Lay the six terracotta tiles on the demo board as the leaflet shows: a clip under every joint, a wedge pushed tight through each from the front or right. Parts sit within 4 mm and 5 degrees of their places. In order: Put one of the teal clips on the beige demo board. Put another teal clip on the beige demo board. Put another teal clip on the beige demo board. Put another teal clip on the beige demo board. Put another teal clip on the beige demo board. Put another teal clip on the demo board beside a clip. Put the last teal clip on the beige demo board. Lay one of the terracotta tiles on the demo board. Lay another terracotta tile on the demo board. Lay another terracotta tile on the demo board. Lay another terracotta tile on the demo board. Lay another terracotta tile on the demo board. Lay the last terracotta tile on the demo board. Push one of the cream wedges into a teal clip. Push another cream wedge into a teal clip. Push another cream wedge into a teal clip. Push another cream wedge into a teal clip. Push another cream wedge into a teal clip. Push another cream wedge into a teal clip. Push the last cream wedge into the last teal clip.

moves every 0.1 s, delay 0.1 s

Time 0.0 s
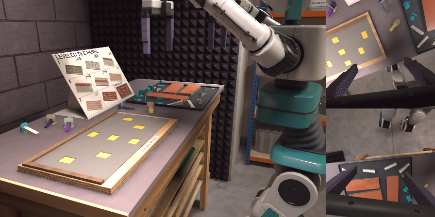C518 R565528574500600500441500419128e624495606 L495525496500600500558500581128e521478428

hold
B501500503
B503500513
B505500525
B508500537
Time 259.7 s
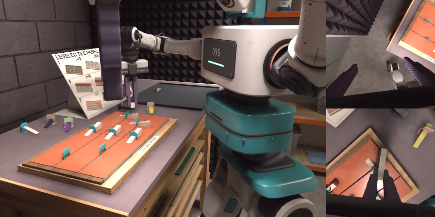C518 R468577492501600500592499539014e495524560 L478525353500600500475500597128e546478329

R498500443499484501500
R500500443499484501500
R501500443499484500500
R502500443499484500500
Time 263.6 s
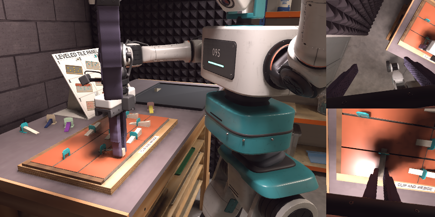C518 R468586413500600500537500593014e469527488 L478525353500600500475500597128e546478329

R496501502
R496501502
R495501502
R495501502
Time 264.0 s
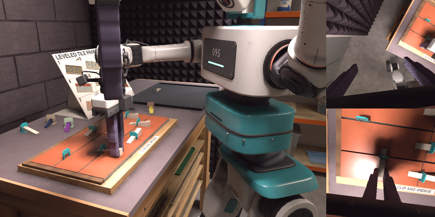C518 R466586414500600500537500593014e469527489 L478525353500600500475500597128e546478329

R495501502
R495501502
R495501502
R495501501
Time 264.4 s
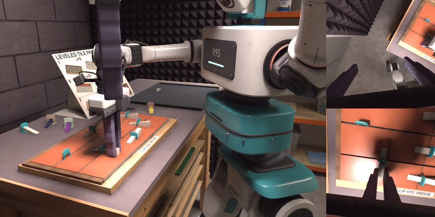C518 R464587415500600500537500593014e469527490 L478525353500600500475500597128e546478329

R495501501
R496501502
R496501502
R495501502
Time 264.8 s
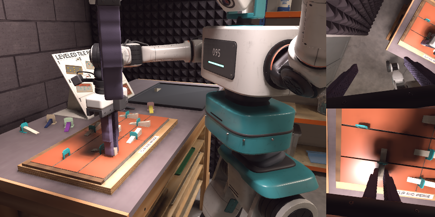C518 R463587416500600500536500593014e469527490 L478525353500600500475500597128e546478329

R494501503
R492501503
R499501500500500500500
R500501500500501501500
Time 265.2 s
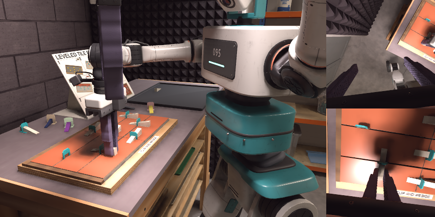C518 R463587416500600500536500593014e469527490 L478525353500600500475500597128e546478329

hold
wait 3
R499501501500500500518
R499501501500500501500
hold
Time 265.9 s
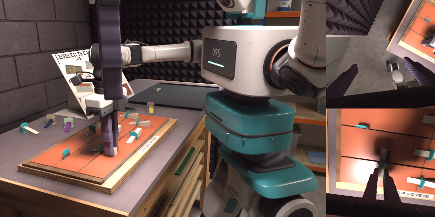C518 R462587416500600500537500593019e469527490 L478525353500600500475500597128e546478329

hold
hold
hold
hold
R500495500
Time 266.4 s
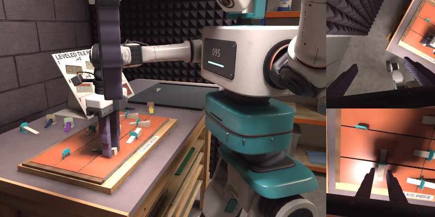C518 R462587416499600500537500593032e469527490 L478525353500600500475500597128e546478329

R500488500
R500480504500501500500
R500477510500503500503
R501482521500505500500
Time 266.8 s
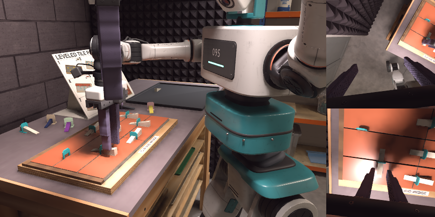C518 R462579418499600500539501592032e469523492 L478525353500600500475500597128e546478329

R501490533500506499507
R501496545500509499500
R502499554501511499500
R503500558501512500500
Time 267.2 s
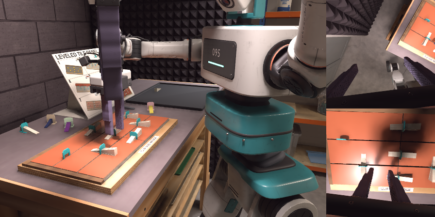C518 R463576437499600500550501586039e469523511 L478525353500600500475500597128e546478329

R504500559501512500500
R504500560501512499500
R504501560500513499500
R504501559500513499500
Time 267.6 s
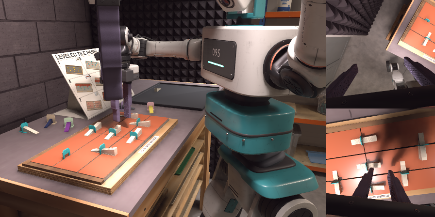C518 R465576463499600499566501575039e477525537 L478525353500600500475500597128e546478329

R505500559501512499500
R505500559501512499500
R505500560501512499500
R506500560501512499500
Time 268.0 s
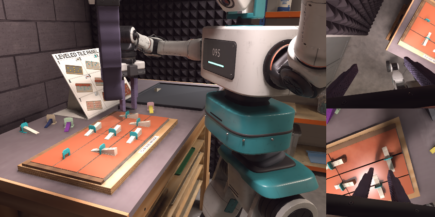C518 R467576490499600499579501561039e494525559 L478525353500600500475500597128e546478329

R506500559501513500500
R506501559501512500500
R506500559501512499500
R507500559501512499500
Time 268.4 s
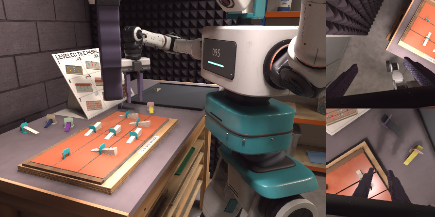C518 R470577516500600500589501545039e517523574 L478525353500600500475500597128e546478329

R508500558500512500500
R508500558500513500500e547496511
R508500559501513500500e541498506
R508500559501512500500e536498503
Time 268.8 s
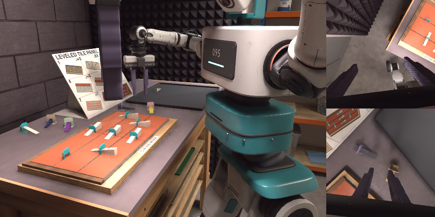C518 R474577543500600499596501527039e539521579 L478525353500600500475500597128e546478329

R509500558501512500500e532497501
R509500558501512500500e527499500
R509500559501512500500
R509500559501512500500
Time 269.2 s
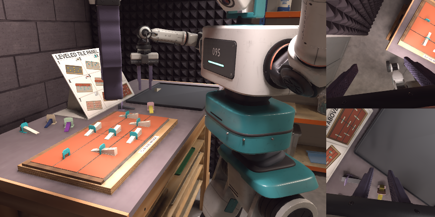C518 R478577569500600499600500508039e552520579 L478525353500600500475500597128e546478328

R510500558501512500500
R510500558501512500500
R510500559501513500500e500499500
R510499559501513500500e495502501
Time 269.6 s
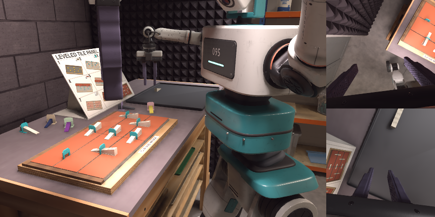C518 R482577592500600499600500492039e555519578 L478525353500600500475500597128e546478328

R510500557501512500500e491500501
R510501552502511500500e490500501
R509503545502509500500
R505508533501507500500
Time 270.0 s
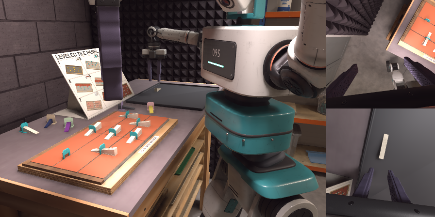C518 R488577618500600499596500472039e551520579 L478525353500600500475500597128e546478329

R503514522501505500500
R501513511
R499510504
hold
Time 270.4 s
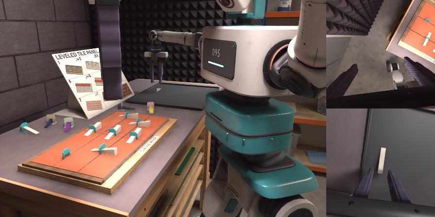C518 R489583624500600499595500468039e548520579 L478525353500600500475500597128e546478329

R499501500501500500500
hold
hold
R500503499500500500486
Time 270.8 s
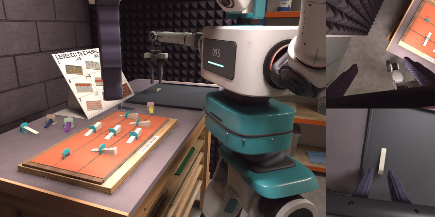C518 R489583624500600500595500468039e549520579 L478525353500600500475500597128e546478329

R500506499
R500511500
R501515500
R501517500
